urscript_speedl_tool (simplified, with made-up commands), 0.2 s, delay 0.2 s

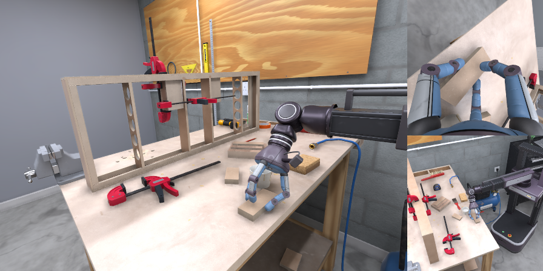R 118 304 446, -49 77 -42, -85 -32 41, 38, tips 0 -31 146, 16 9 143, -26 19 146. Camera 330, -2 27 96, 100 7 0

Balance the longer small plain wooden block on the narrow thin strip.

speedl(in_tool([0.053, 0.031, -0.073, 0.00, 0.00, 0.00]), a=5)
rq_move(203)
set_thumb([0.000, -0.009, 0.002])
set_index([0.005, 0.003, -0.003])
set_middle([-0.010, 0.011, 0.007])
